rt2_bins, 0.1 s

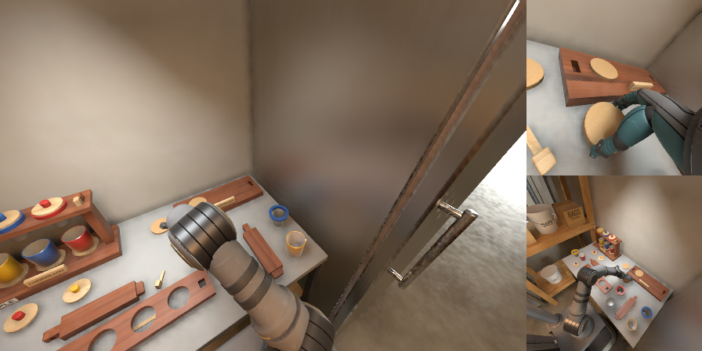R 573 60 33, 17 13 -98, 62 -78 0, 74, tips 13 -2 105, 20 85 106, 5 85 106. Base. Camera 12 113 710, 66 -43 -62, -54 -84 0

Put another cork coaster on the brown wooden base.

0 135 116 139 128 128 128 67 128 128 128 128 128 128 128 128 128 128 128 128
